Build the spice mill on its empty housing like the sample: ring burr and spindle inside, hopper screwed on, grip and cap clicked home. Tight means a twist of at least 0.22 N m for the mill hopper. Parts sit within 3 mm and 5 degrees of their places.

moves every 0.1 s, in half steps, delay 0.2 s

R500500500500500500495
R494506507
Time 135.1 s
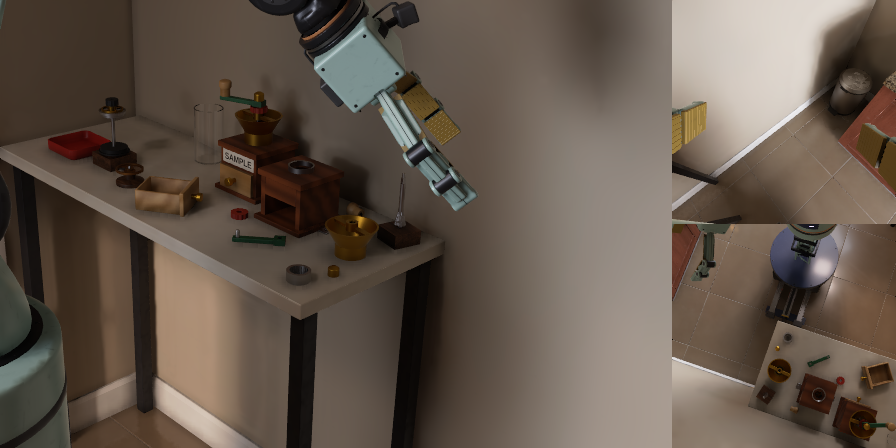C524 R543605541568573508501510400176e431442507

R485516520501500502486
R471532542500498504500
R459546560500498504488
R449556572500496504500
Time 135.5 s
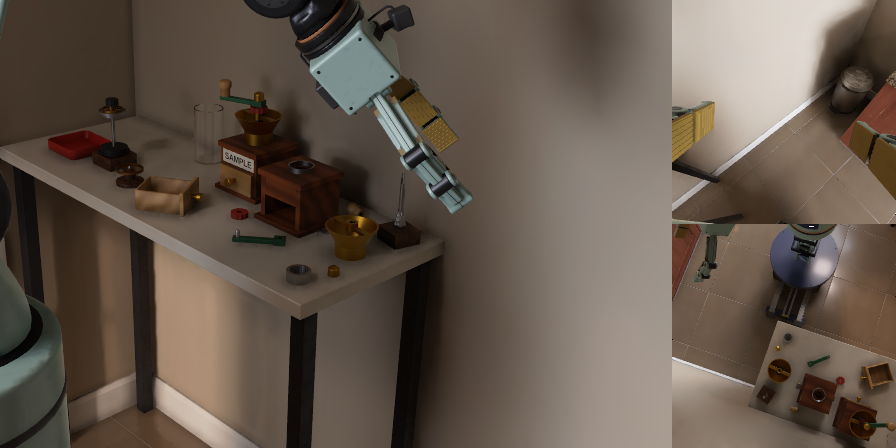C524 R540608545567574508501510401161e433442511

R445560578499496507487
R444560579497496508500
R445560582497494508486
R444560580498494505500
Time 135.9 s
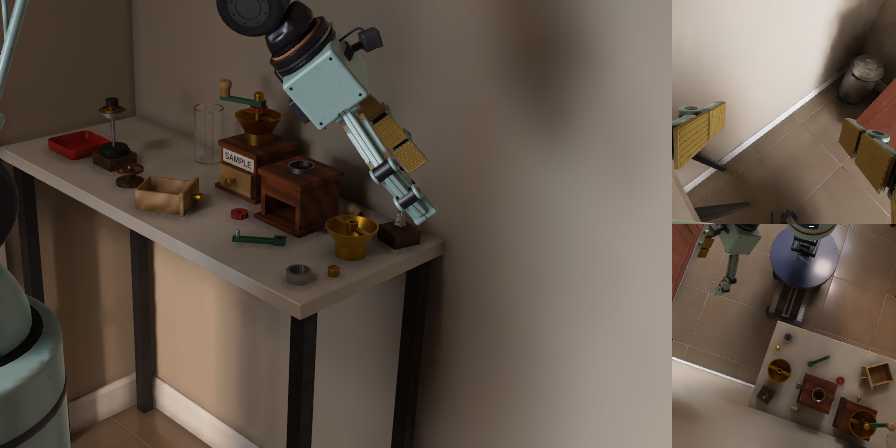C524 R530619558565575508502509400139e438445521

R444560579500494504487
R442562579499492503500
R443562577497492503487
R444560579497494503500
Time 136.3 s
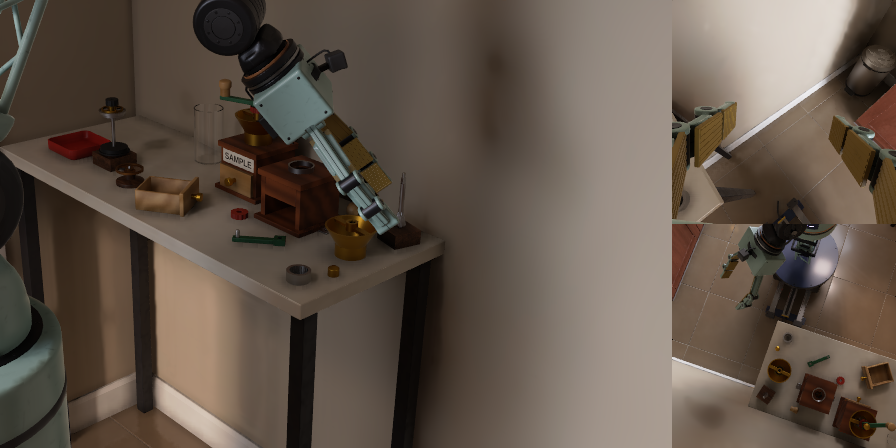C524 R519631575563577507504506400117e443452541

R444560580496494502486
R445562578497494499500
R445560578499494498487
R444560579499494498500
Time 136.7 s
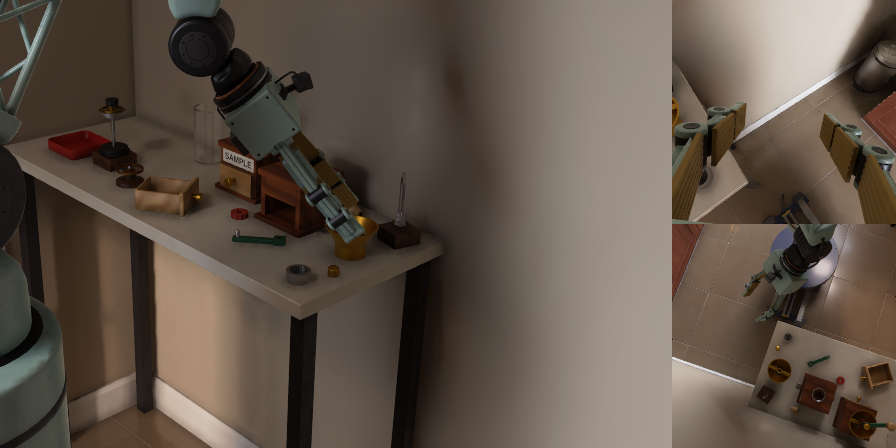C524 R507644592563577506508502400095e442462563

R444560579498494496487
R444560579500496496500
R443560577500496496489
R450558573502496495500
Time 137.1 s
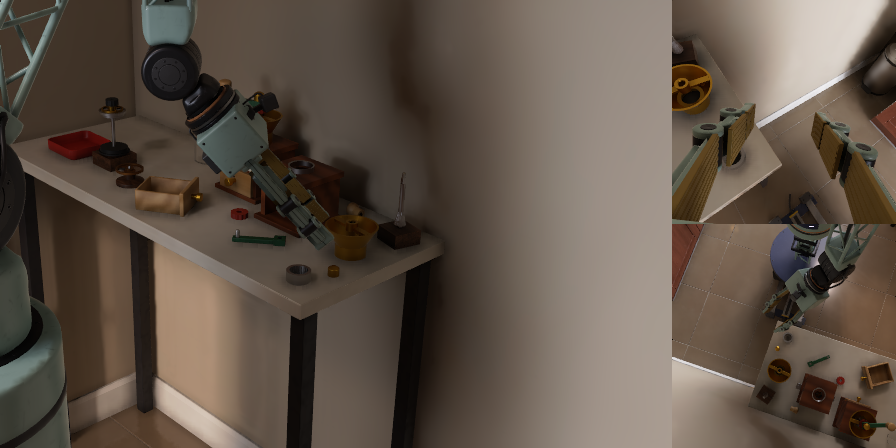C524 R494659610566574507510500401073e433479592

R458562567502496495500
R475556547503498497500
R496544524
R506526508
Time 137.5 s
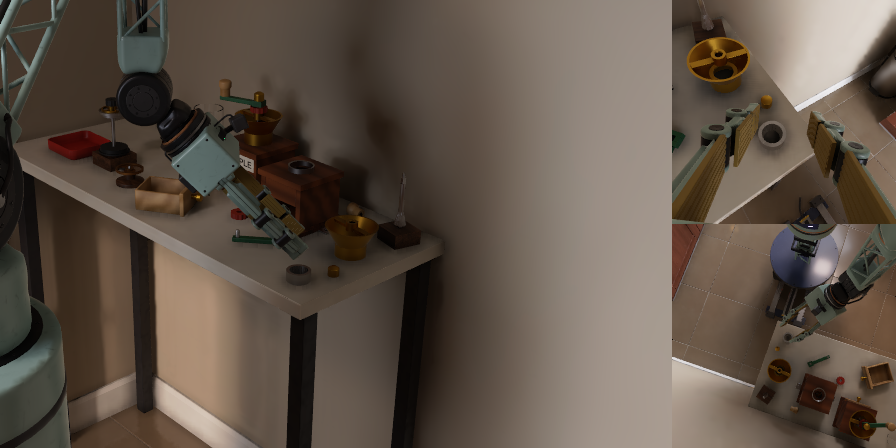C524 R486670623569572507511499401064e426490606

hold
hold
R501498497
hold
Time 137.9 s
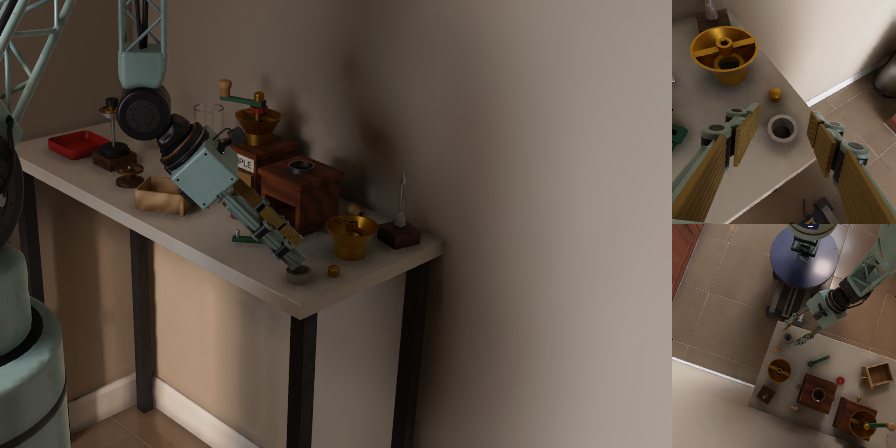C524 R486675625570571508512500401064e426497612

R506510499
R513522500
R519532502
R514532502
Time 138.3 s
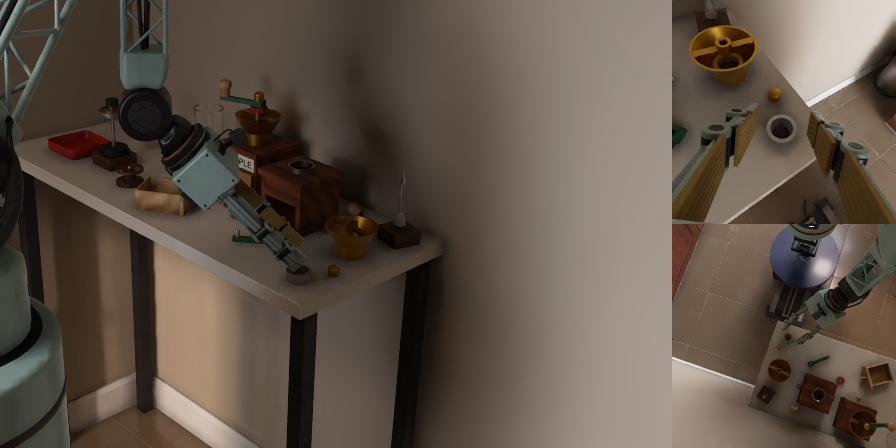C524 R487677625569572508512500401064e428498613

R509522500
hold
hold
R498498501500498500467
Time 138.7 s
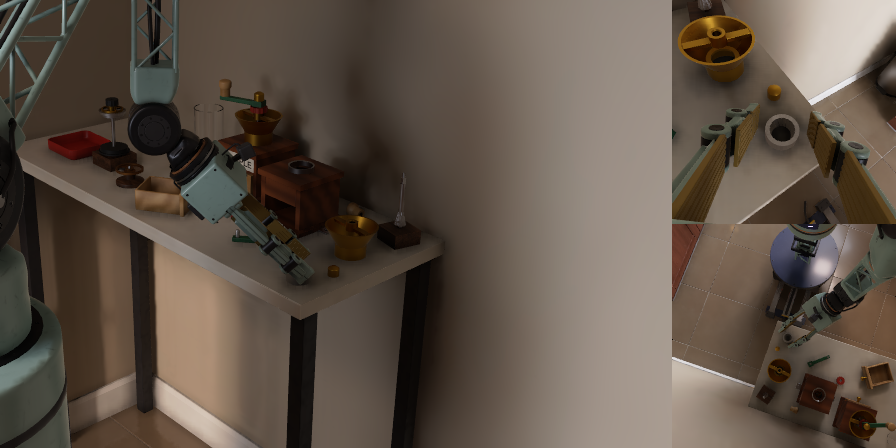C524 R489682625569572508512500401064e430503616

R500500500
hold
hold
hold
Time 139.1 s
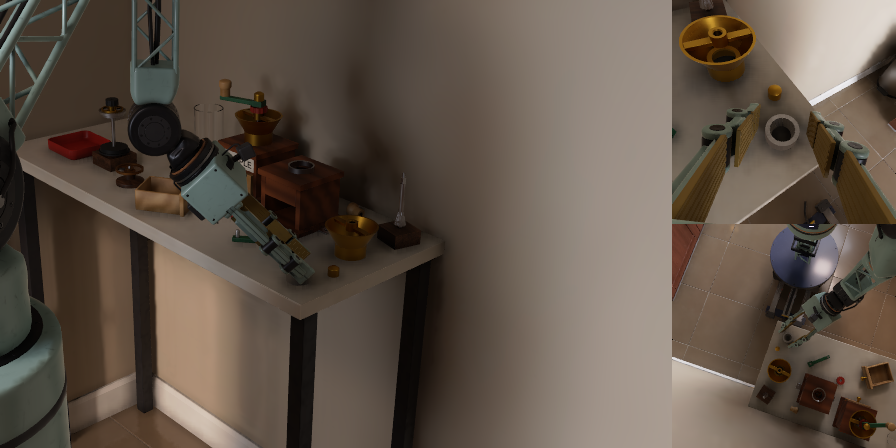C524 R489682625569572509513500401058e431503616

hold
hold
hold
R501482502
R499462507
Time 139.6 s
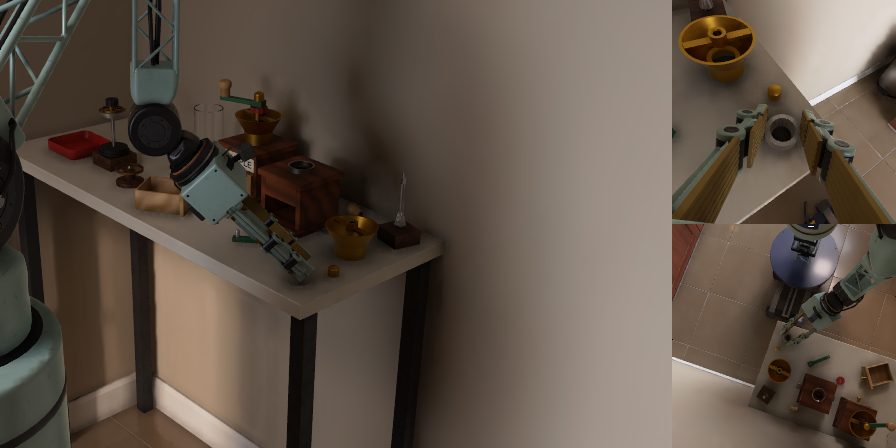C524 R489682625569572509513500401043e431503616

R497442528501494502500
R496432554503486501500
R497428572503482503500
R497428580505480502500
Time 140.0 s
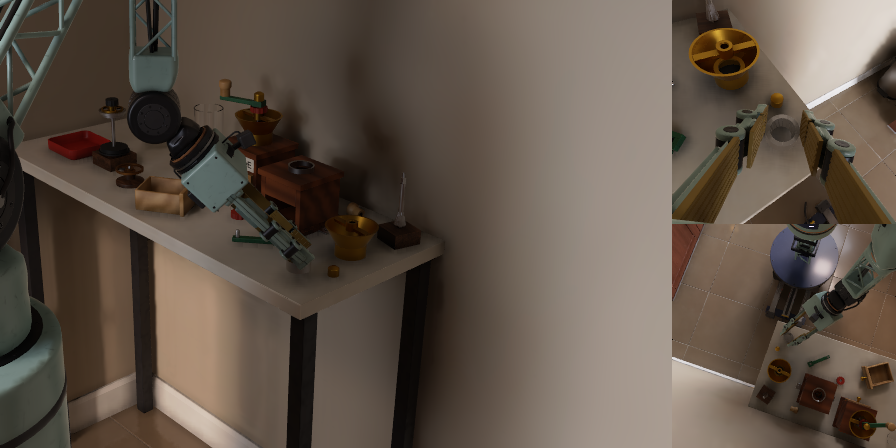C524 R489675627569572510515500401044e429496611

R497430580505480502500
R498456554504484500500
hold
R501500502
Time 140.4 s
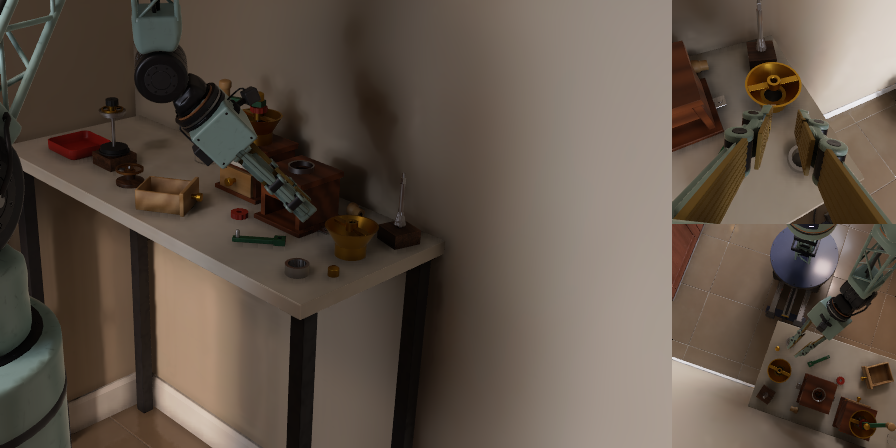C524 R489658645566572522529503404031e426482599

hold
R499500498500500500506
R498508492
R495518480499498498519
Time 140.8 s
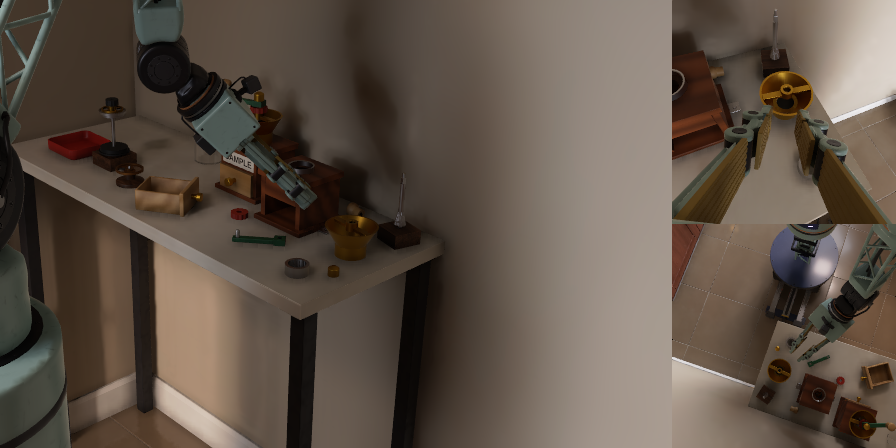C524 R489658646565572523530503405031e426482598

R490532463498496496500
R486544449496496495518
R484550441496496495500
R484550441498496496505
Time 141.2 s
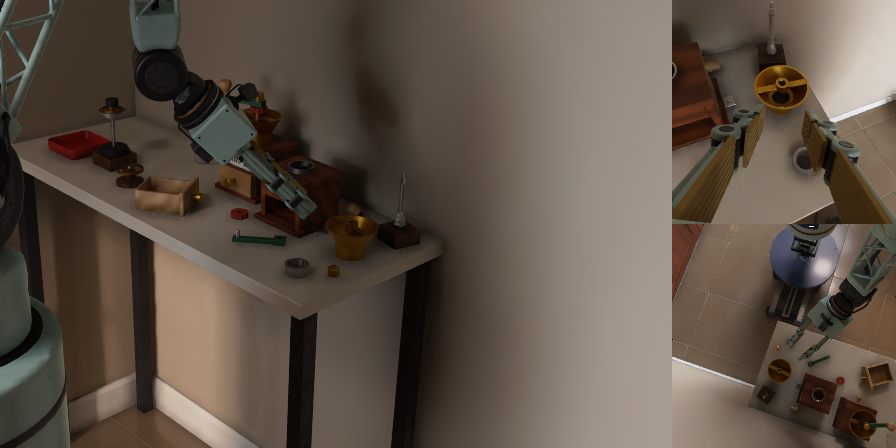C524 R487662640566572524532502405053e427486603

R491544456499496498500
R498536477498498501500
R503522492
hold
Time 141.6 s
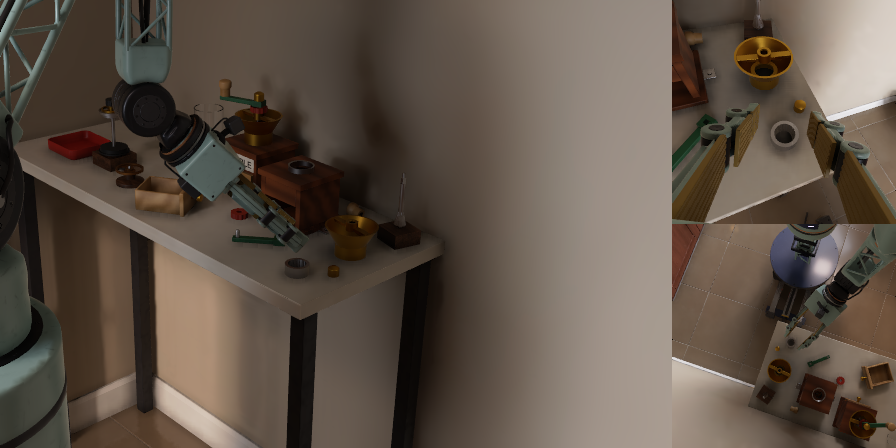C524 R484671630566570525535501406064e428494609

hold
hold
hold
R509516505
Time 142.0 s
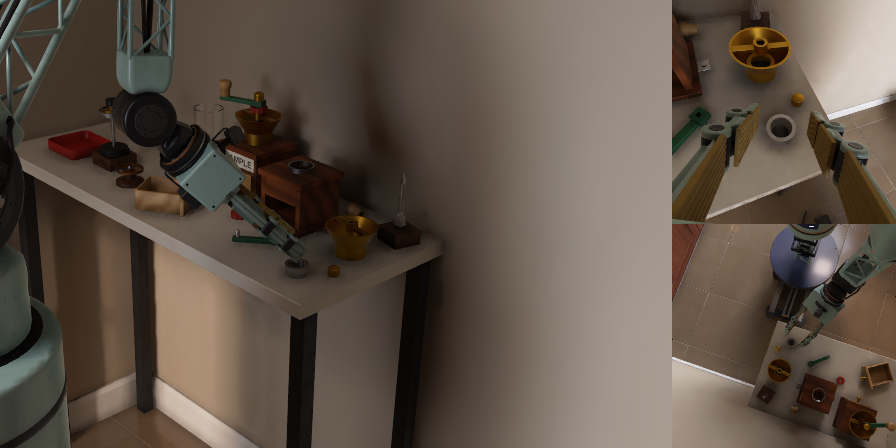C524 R485674629566571525535500406064e430496611

R517532508
R520540511
R514534507
R506518504
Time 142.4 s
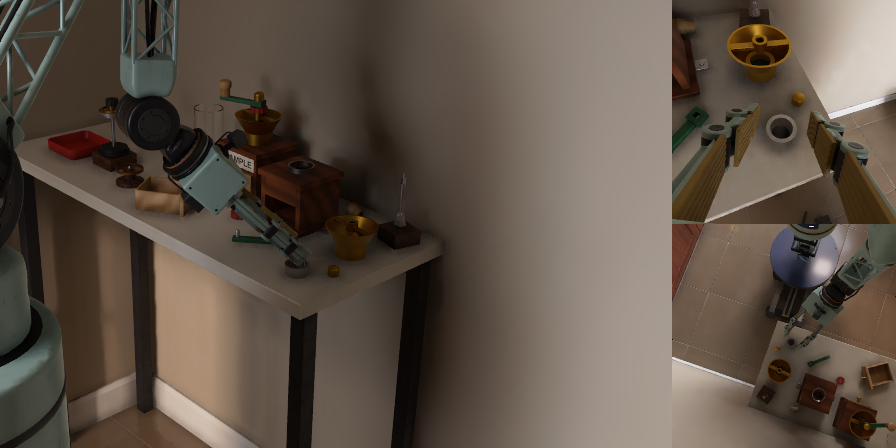C524 R487678630566571524535500406064e433501614

hold
hold
R500498500500500500467
hold
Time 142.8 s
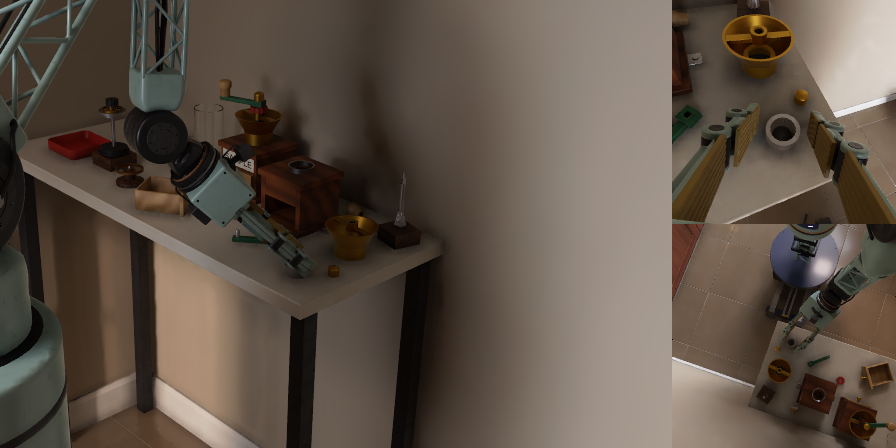C524 R488682631566571524535500406064e434504616

R500500500
hold
hold
hold
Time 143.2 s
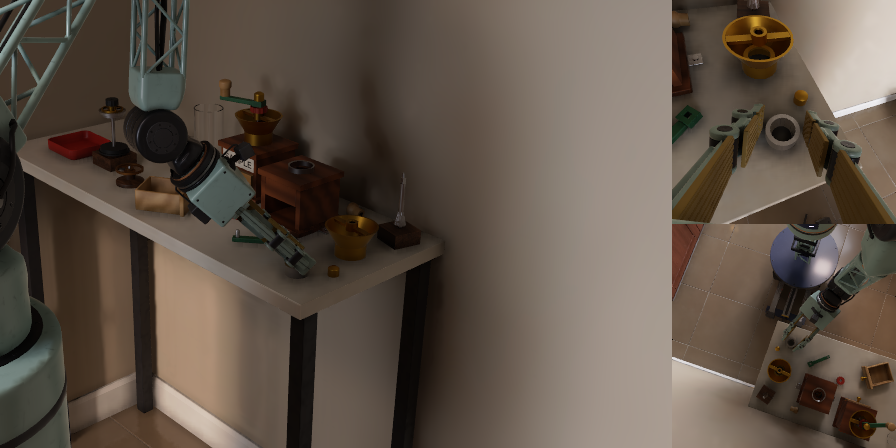C524 R488682631566571524535500406045e434504616

hold
hold
R500484500
R500466504
R499446522500496500500
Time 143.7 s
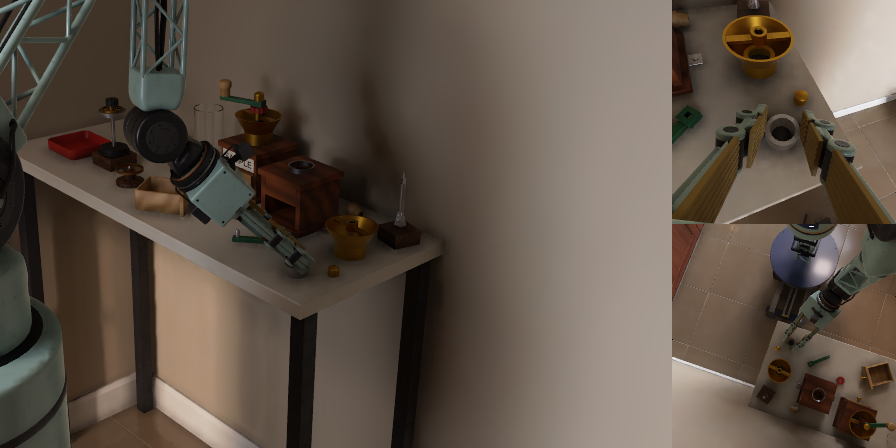C524 R488682631566571524535500406043e434503615

R497434547502492499500
R498426563502490499500
R497424570502488499500
R497426576504488498500
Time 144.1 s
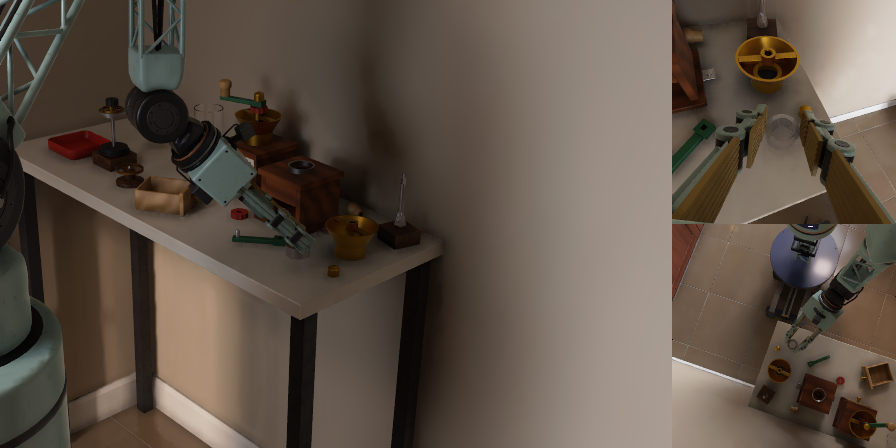C524 R488672636566571527538500407043e431494609

R498428578504486498500
R498436582504486498500
R498446587503484501500
R496462597503484501500
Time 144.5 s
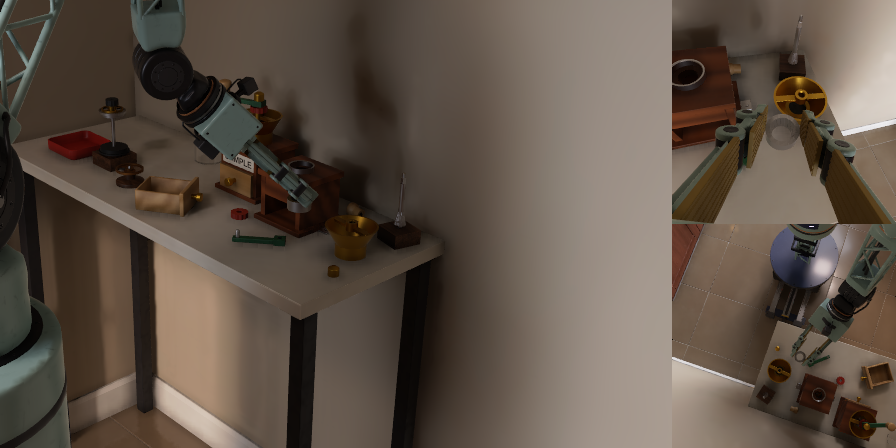C524 R488656652564570532545500411043e427482598

R497474598502484499500
R497486600502482499500
R498496596500482500500
R497504576501486502500
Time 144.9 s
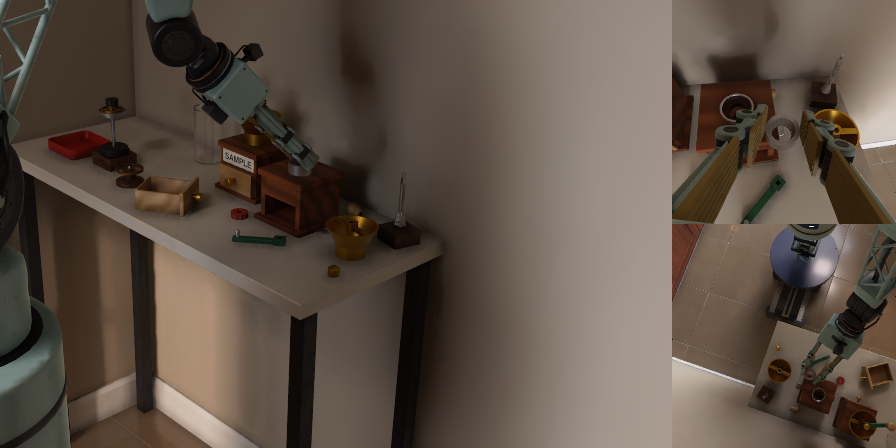C524 R487647674559571538555500416043e425480596

R497508556503490501500
R500508529
R501512511502496499500
R500514500
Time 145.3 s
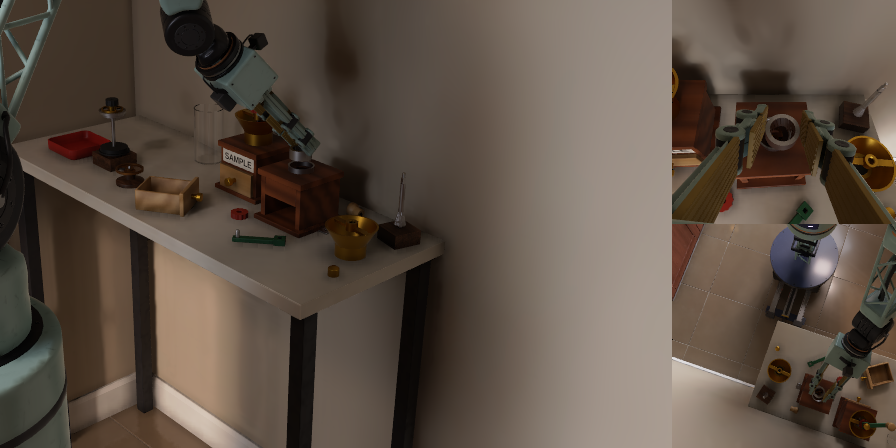C524 R487648689556571543561500421043e425483600

R499510498
hold
hold
R500500500
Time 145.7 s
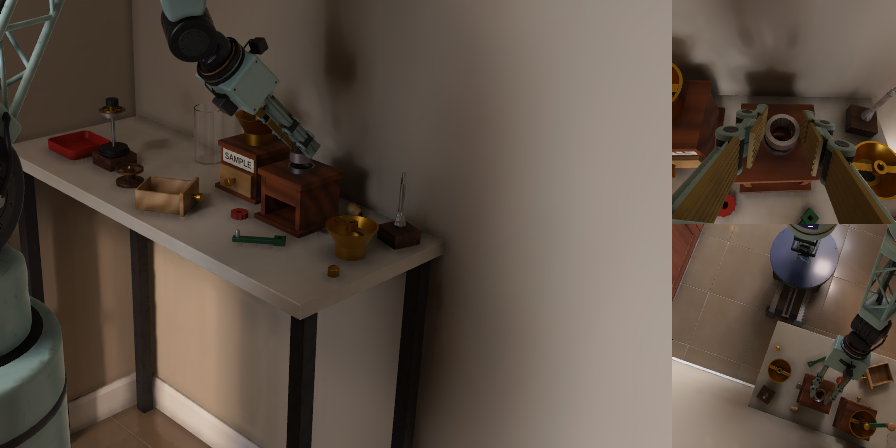C524 R487650689555571544562500422043e426485601

hold
R500502500
R500510500
R501518502
R501524502
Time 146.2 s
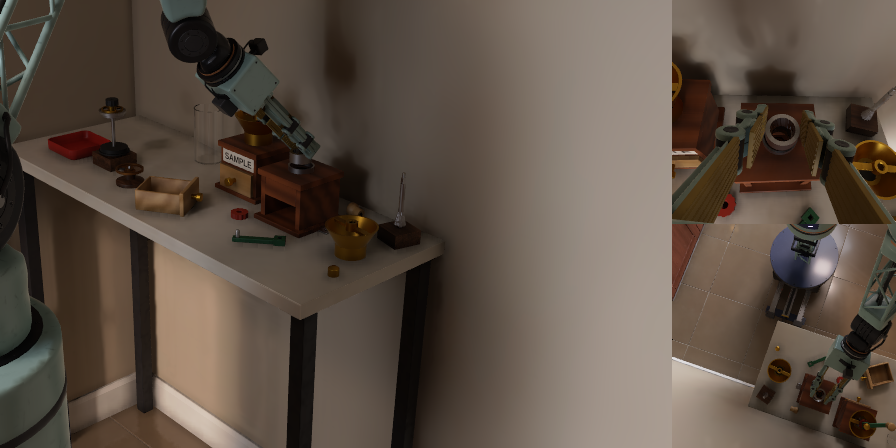C524 R487650689555571543562500422043e426485602

R500522500
R499518498499500503500
hold
hold
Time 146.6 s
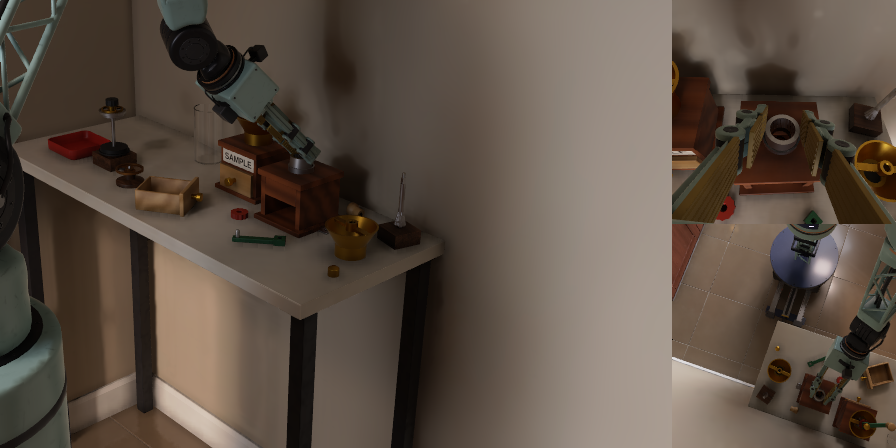C524 R487653690556569545562500422043e427488604

hold
R498502496
R500492500496500502500
R499488498506500493500
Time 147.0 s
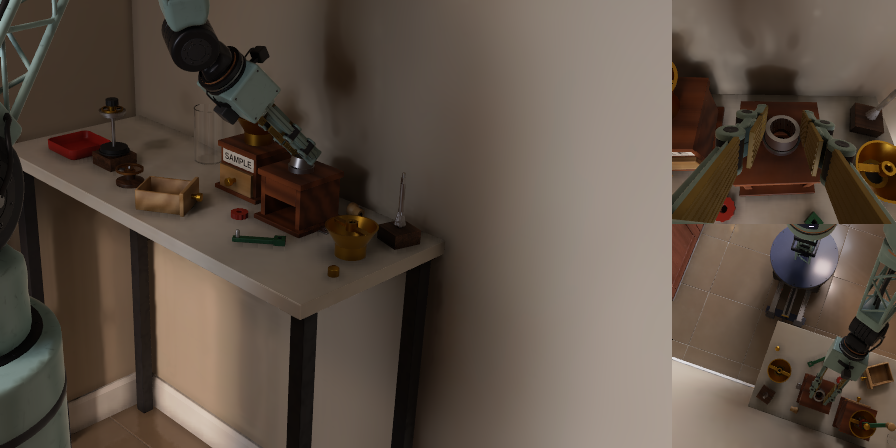C524 R487654690556570545562501422043e427487604

R498490496519498480500
R493496494521500475500
R491498495518502476500
R494498496511502486500
